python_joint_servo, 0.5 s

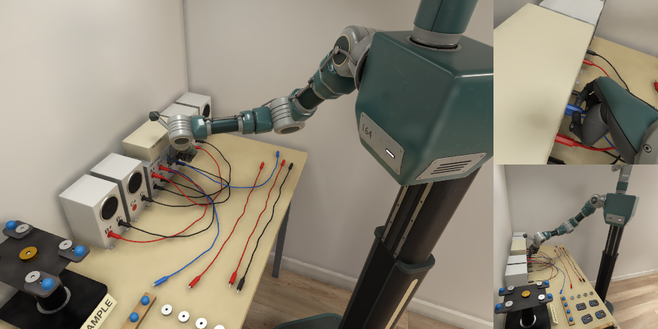R joints 8 40 -6 81 8 -88 136, 467 -511 75, 42 -8 -91, -59 -78 -20, 0, tips 15 36 105, 19 57 108, 7 45 63, -10 43 56, -22 42 51. Torso joints 876. Base. Camera 475 440 776, -22 -77 -60, -97 25 4
arm.servo_j([0.144, 0.693, -0.100, 1.411, 0.135, -1.542, 2.376])
arm.gripper.move(0.000)
arm.move_thumb(0.015, 0.036, 0.105)
arm.move_index(0.019, 0.057, 0.108)
arm.move_middle(0.007, 0.045, 0.063)
arm.move_ring(-0.010, 0.043, 0.056)
arm.move_little(-0.022, 0.042, 0.051)
torso.move(0.876)
base.move(0.000, 0.000, 0.000)

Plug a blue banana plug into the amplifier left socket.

arm.servo_j([0.065, 0.709, -0.072, 1.542, 0.144, -1.605, 2.387])
arm.gripper.move(0.008)
arm.move_thumb(0.014, 0.029, 0.105)
arm.move_index(0.017, 0.065, 0.108)
arm.move_middle(0.007, 0.044, 0.065)
arm.move_ring(-0.010, 0.042, 0.057)
arm.move_little(-0.022, 0.041, 0.052)
